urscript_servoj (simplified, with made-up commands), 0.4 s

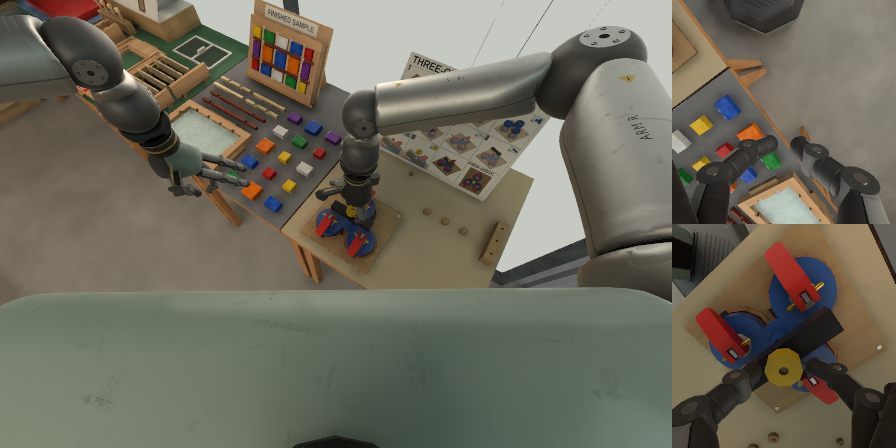R joints 89 18 -109 105 -72 -6 155, 446 -50 117, 0 0 -100, 93 37 0, 41, tips 0 -30 145, 23 98 133, 0 28 147, -23 96 134. L joints 113 59 -121 120 -75 5 76, 446 312 222, 0 0 -100, -30 95 0, 10, tips 0 15 145, 23 -102 129, 0 -13 146, -23 -102 129. Torso joints 884. Base. Camera 117 1 729, 42 -1 -91, -1 -100 0
right: servoj([1.5456, 0.3117, -1.8999, 1.8253, -1.2532, -0.1130, 2.6967])
right: rq_move(173)
right: set_thumb([0.000, -0.030, 0.145])
right: set_index([0.023, 0.098, 0.133])
right: set_middle([0.000, 0.028, 0.147])
right: set_ring([-0.023, 0.096, 0.134])
left: servoj([1.9782, 1.0266, -2.1111, 2.0948, -1.3051, 0.0858, 1.3286])
left: rq_move(234)
left: set_thumb([0.000, 0.015, 0.145])
left: set_index([0.023, -0.102, 0.129])
left: set_middle([0.000, -0.013, 0.146])
left: set_ring([-0.023, -0.102, 0.129])
set_torso([0.884])
set_base([0.000, 0.000, 0.0000])

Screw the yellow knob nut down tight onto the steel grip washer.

right: servoj([1.6209, 0.2848, -1.9877, 1.8379, -1.1706, -0.0649, 1.9027])
right: rq_move(172)
right: set_index([0.023, 0.102, 0.130])
right: set_middle([0.000, 0.029, 0.147])
right: set_ring([-0.023, 0.102, 0.130])
left: servoj([1.9834, 1.0273, -2.1087, 2.0963, -1.3101, 0.0909, 1.3295])
left: set_thumb([0.000, 0.015, 0.144])
left: set_index([0.023, -0.103, 0.129])
set_torso([0.882])
set_base([0.000, 0.000, -0.0004])
